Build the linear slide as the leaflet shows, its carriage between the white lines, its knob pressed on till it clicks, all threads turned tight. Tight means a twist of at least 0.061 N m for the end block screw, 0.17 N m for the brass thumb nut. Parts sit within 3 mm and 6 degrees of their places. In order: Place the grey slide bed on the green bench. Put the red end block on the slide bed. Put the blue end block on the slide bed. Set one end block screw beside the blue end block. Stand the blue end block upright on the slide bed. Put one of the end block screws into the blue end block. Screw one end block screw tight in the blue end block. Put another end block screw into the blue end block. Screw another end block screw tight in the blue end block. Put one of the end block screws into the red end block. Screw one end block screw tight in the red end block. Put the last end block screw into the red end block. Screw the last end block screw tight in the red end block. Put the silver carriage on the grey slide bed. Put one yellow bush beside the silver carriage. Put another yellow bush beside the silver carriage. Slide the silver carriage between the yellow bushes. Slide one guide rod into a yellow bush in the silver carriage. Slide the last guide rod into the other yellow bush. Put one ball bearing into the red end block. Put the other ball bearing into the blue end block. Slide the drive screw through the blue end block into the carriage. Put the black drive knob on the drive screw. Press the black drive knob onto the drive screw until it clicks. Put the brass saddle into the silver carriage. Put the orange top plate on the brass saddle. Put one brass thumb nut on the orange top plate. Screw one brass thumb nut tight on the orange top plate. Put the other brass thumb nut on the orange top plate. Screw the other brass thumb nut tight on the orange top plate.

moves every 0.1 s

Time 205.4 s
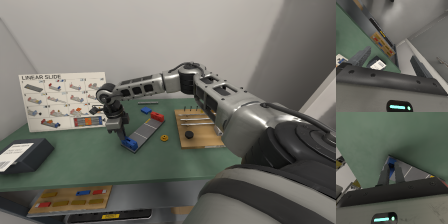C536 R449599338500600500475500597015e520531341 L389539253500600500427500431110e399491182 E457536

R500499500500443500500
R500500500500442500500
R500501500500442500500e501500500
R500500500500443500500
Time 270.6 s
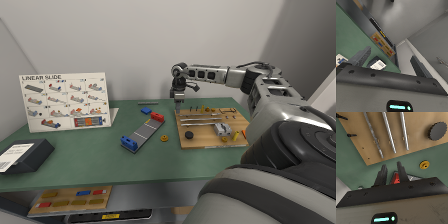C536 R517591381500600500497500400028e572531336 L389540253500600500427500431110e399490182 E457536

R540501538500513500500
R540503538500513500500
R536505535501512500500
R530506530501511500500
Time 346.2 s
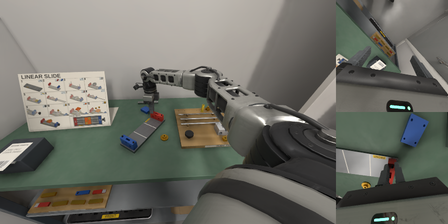C536 R477597386500600500503500600015e534535343 L389538253500600500427500431110e399490182 E457536

R500500500500445500500
R500500500500445500500
R500500500500445500500
R500500500500445500500
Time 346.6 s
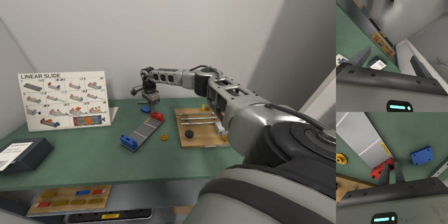C536 R477597386500600500428500569015e534535343 L389538253500600500427500431110e399490182 E457536

R500500500500457500485
R500500500500479500500
hold
hold
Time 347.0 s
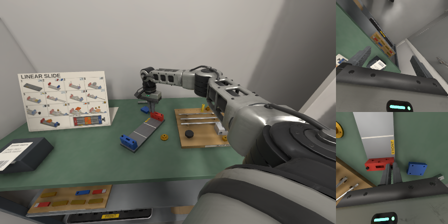C536 R477597386500600500407500536007e534536343 L389538253500600500427500431110e399490182 E457536

R500501500500513500500
R500501500500535500500
R500501500500550500500
R500501500500554500500
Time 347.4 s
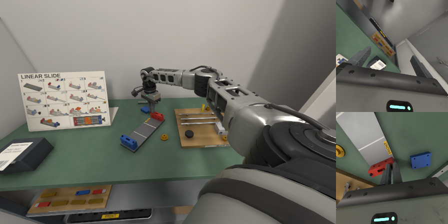C536 R477597387500600500432500573007e534536343 L389538253500600500427500431110e399490182 E457536

R500501500500555500500
R500500500500555500500
R500500500500555500500
R501500500500555500500e501497500
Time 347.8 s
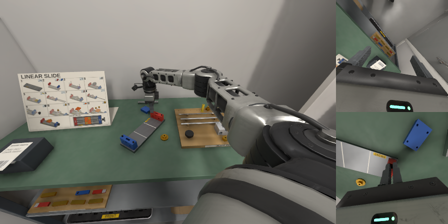C536 R477597387500600500508500600007e535536343 L389538253500600500427500431110e399490182 E457536

R501500500500556500500
R500500500500556500500
R500500499500555500500
R500500499500555500500
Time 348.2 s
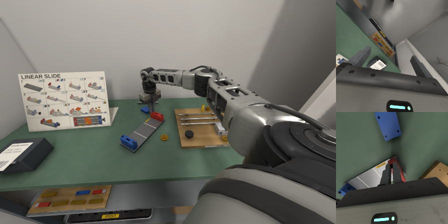C536 R477597387500600501579500561007e535536343 L389538253500600500427500431110e399490182 E457536

R500500499499555500500
R500500499499555500500
R500500499500555500500
R500500499500555500500
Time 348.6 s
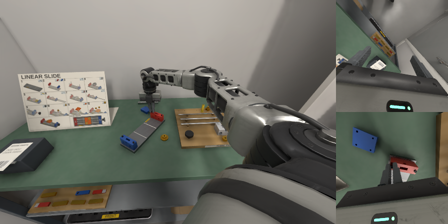C536 R477597387500600501598500482007e534536343 L389538253500600500427500431110e399490182 E457536

R500500499499555500500e499497500
R500500499499555500500
R499500499500555500500
R499500499500555500500
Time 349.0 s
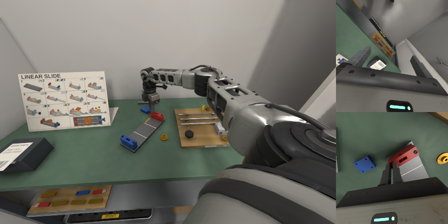C536 R477597387500600500553500415007e534535343 L389538253500600500427500431110e399490182 E457536

R499500499500555500500
R499500500500555501500
R499500500500543501500
R499500500500521500500
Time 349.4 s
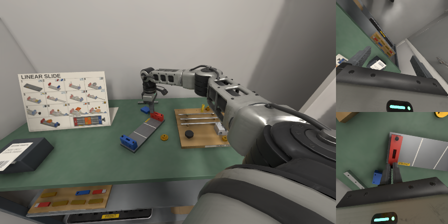C536 R477597387500600500485500401007e534535343 L389538253500600500427500431110e399490182 E457536

hold
hold
R499500500500500501510
R499500500500500501508
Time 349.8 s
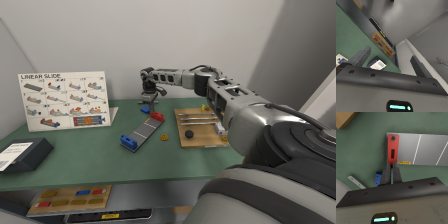C536 R477597387500600500474500403009e534535343 L389538253500600500427500431110e399490182 E457536

hold
hold
R501500500500496500500
R501500500500476500500
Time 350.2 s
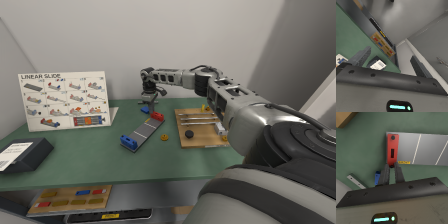C536 R477597386500600500477500403015e535535343 L389538253500600500427500431110e399490182 E457536

R500500500500456500500
R500500501500447500500
R500500500500445500500
R500500500501445500500
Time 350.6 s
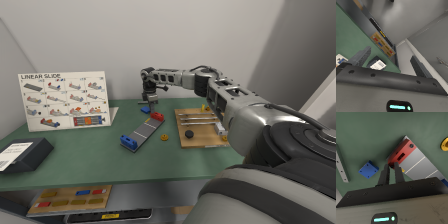C536 R477597387500600500548500412015e534536343 L389538253500600500427500431110e399490182 E457536

R500500500501445500500
R500500500500445500500e499498500
R500500500500444500500
R500500500500444500500
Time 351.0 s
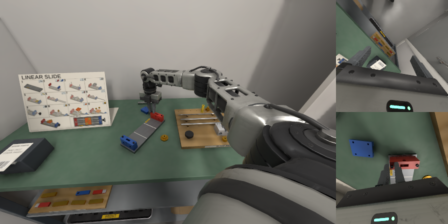C536 R477598387500600500597500477015e534536343 L389539253500600500427500431110e399491182 E457536

R500500500500445500500
R500500500501445500500
R500500500501445500500
R500500500500445500500
